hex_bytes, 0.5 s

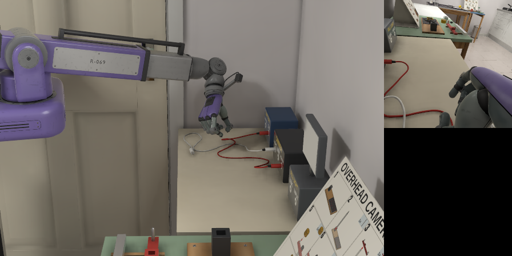R 103 654 1643, 40 89 -22, -52 2 -85, 13, tips 18 25 104, 18 70 105, 6 37 87, -8 32 78, -18 32 70. Base. Camera 720, 0 36 93, 100 0 0

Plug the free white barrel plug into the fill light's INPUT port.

47C8BD77D63C787B62DB4800800800800800800800800800800800800800800800800800800
